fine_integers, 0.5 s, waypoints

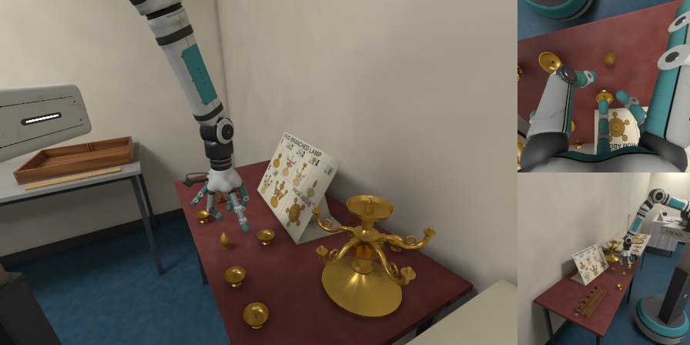R 293 463 145, -1 0 -100, 54 84 0, 44, tips 0 -30 147, 113 -37 129, 17 24 146, -18 24 147, -113 -36 130. Base. Camera 501 -153 544, -15 91 -40, 99 14 -7
29270,46288,14475,-8776,-30062,4,4353,0,-2973,14678,11295,-3678,12900,1747,2397,14641,-1780,2402,14653,-11252,-3636,12952,0,0,0

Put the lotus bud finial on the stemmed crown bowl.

26627,47229,8538,-6557,-30698,17,4348,0,-2982,14677,11232,-3695,12906,1748,2410,14637,-1765,2368,14649,-11247,-3628,12960,8,20,0
